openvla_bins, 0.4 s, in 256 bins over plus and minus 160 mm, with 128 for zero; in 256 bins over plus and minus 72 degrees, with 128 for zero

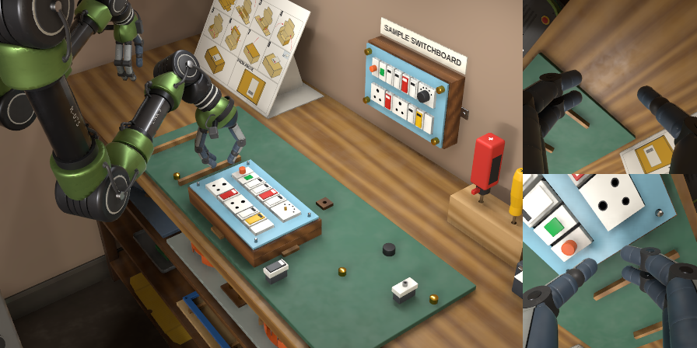R -90 -36 1594, 6 81 59, -100 9 -2, 24, tips 0 -22 147, 12 19 146, -12 19 147. L -329 -273 1836, 5 81 59, 23 -58 78, 56, tips 0 37 146, 12 -36 146, -12 -36 147. Base. Camera 1006, -6 -81 -59

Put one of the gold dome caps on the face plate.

62 121 162 128 126 125 46 128 128 128 128 128 128 128 128 128 127 128 128 128 128 128 114 128 128 128 128 128 128 128 128 128 128 128 128
